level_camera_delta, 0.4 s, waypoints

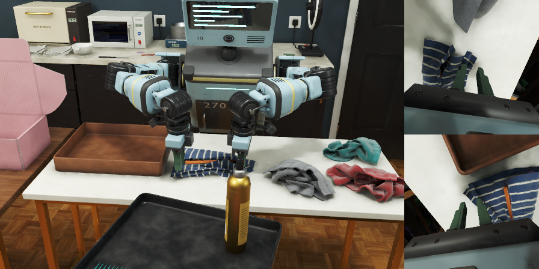R -67 621 1096, 3 100 8, 22 -8 97, 23. L 128 622 1090, 2 100 8, -23 8 -97, 23. Base. Camera 1477, 0 43 90, 100 -1 0

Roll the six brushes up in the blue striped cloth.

R498510495501483501503 L499510502502511500503
